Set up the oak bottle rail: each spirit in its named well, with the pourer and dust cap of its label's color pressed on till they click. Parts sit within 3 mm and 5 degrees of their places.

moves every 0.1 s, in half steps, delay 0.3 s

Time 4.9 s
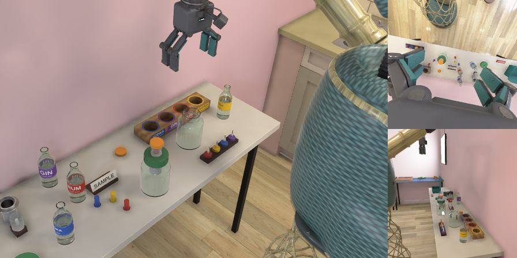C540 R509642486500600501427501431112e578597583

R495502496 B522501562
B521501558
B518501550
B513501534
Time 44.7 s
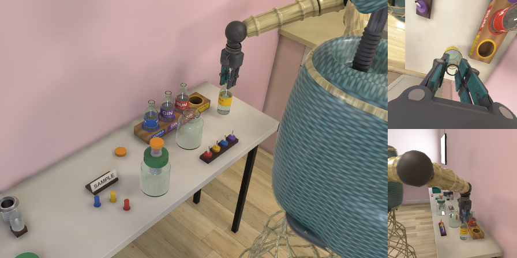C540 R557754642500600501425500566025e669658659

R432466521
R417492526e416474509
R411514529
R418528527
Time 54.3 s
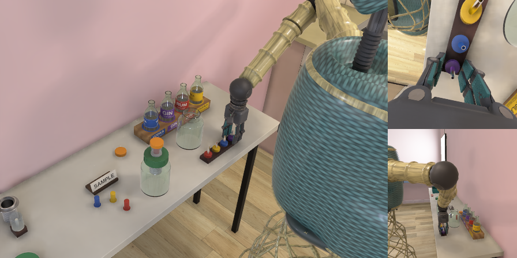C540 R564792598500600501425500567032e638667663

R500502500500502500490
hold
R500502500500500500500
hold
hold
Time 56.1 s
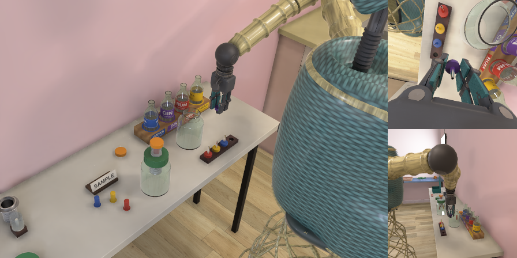C540 R547759603500600501426500567029e638651662

R396472529e428484488
R396478529e425492486
R397484527e427494484
R407492525
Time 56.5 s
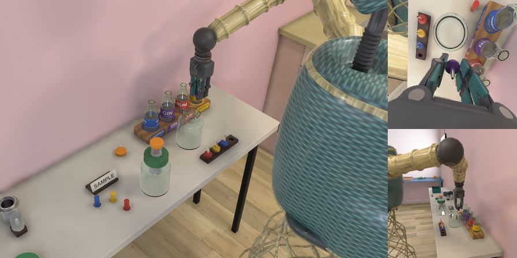C540 R523748610501600501426500567029e623644660

R421498521
R444504515
R468508509
R488508505
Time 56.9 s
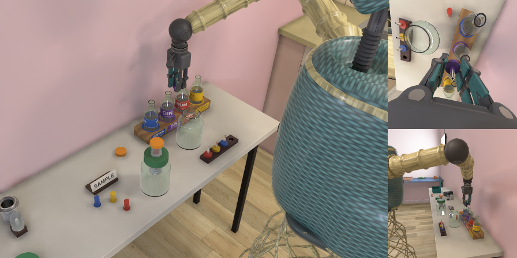C540 R501746616501600501426500567029e606642657

R497506500
hold
hold
hold
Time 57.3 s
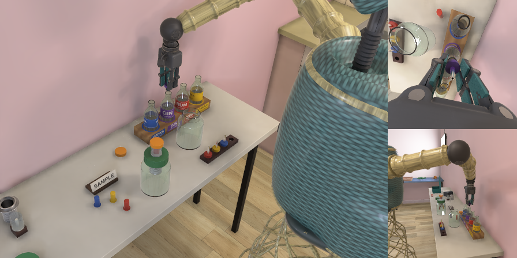C540 R495747618500600501426500567029e599643655

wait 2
R503504503
R506512505
R505522504
R502532501
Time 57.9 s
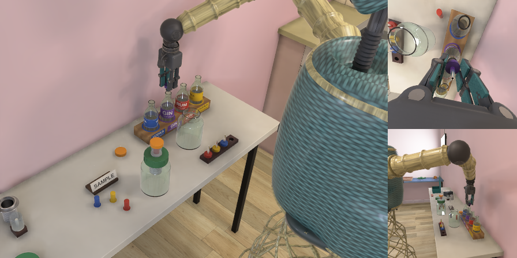C540 R495747618500600501426500567029e599643655

R498538499
R498538499
R500534500
R503542500
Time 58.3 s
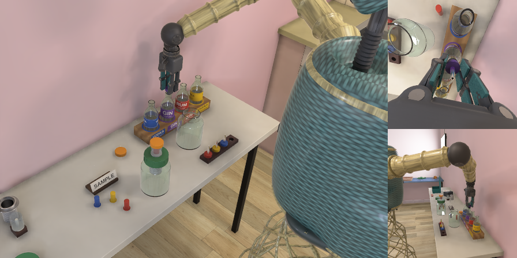C540 R496753619501600501426500567029e599645655

R504548501
R503546503
hold
hold
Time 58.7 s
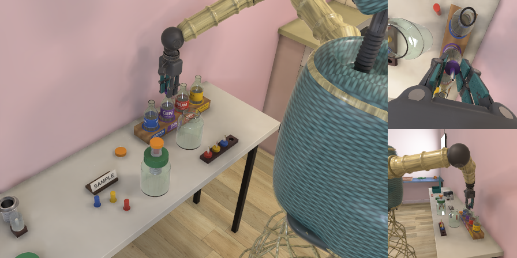C540 R496757619499600501426498567030e598647655

R504512501498500499500
R504494501
R502478501
R500462500
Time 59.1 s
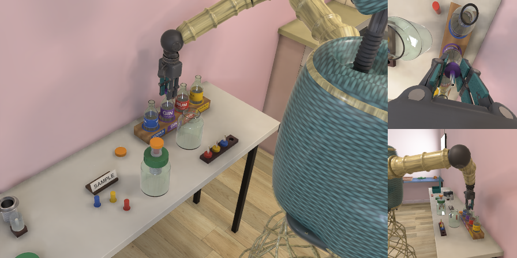C540 R496759619499600501426499567028e597648655

R500458497e511488502
R501466496
R500480497
R500490500
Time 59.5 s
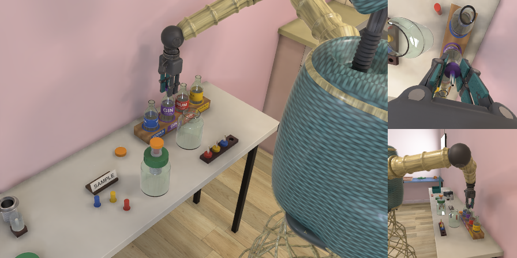C540 R496754619500600501426499567028e599646655

hold
hold
hold
hold
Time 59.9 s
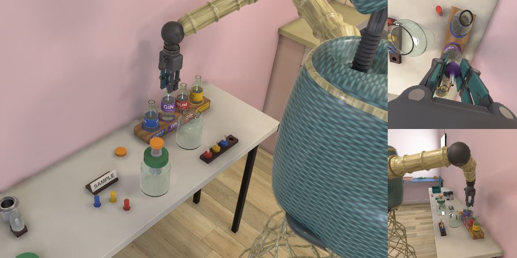C540 R496751619500600501426500567028e600645655

R498506499
R498516499
R501528498
R501534498
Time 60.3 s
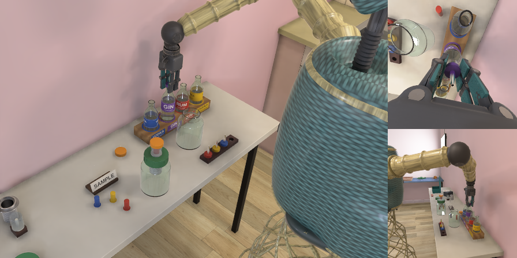C540 R496751619500600501426499567028e600645655

R501530498
R501520498
R498508499
hold
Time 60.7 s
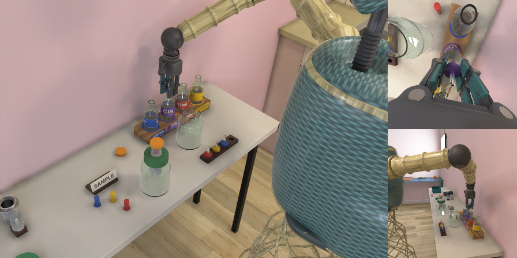C540 R496757619500600501426499567028e598648655

hold
R502506501
R502508501500500500520
hold
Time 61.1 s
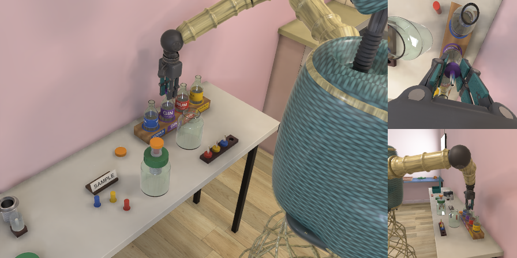C540 R496759619500600501426499567028e597649655

R500504500
R500494500
R501490498
R501484498
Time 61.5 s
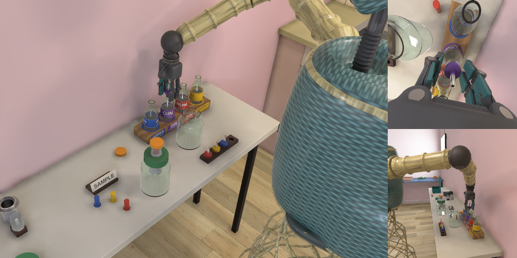C540 R496760619500600501426499567048e597649655

R498472499
R498448499
R502428494
R510420488
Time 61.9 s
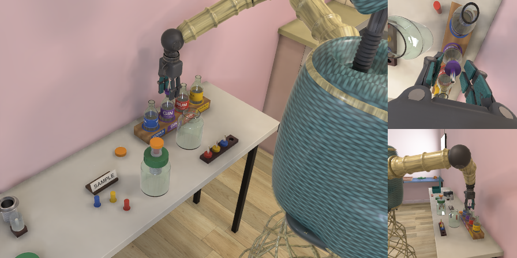C540 R496757619500600501426499567048e598648655

R520424477
R535452459
R550484442e524492505
R561512429
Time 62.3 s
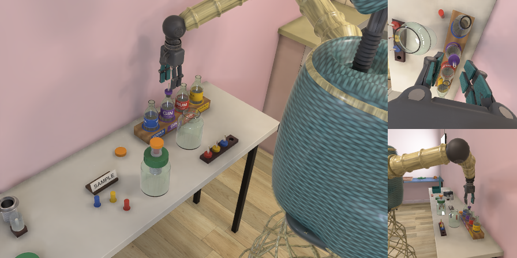C540 R497742618500600501426499567048e602641655

R567528423
R569536420
R569538420
R569540420e497518503
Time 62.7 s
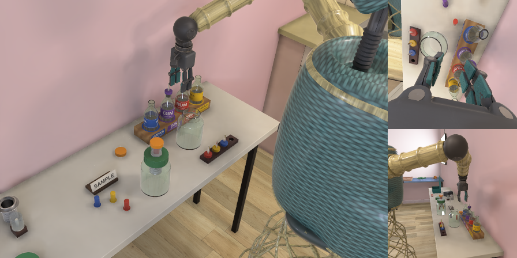C540 R509740604499600501426499567048e607638656

R571540421
R569544423
R567550426
R554566438e466538500
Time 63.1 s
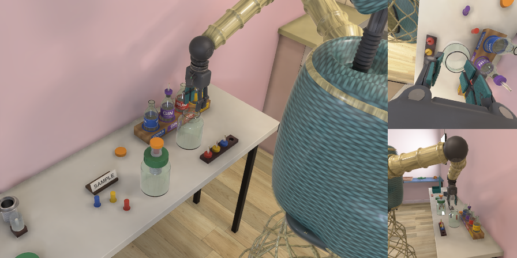C540 R524748587499600502426498567048e608640656

R541582453e462556499
R524586473
R510580488
R503558497
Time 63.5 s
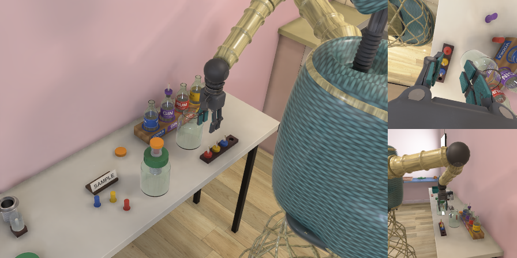C540 R536759573500600502426499567048e602645656

R501534498
R500514500
hold
hold
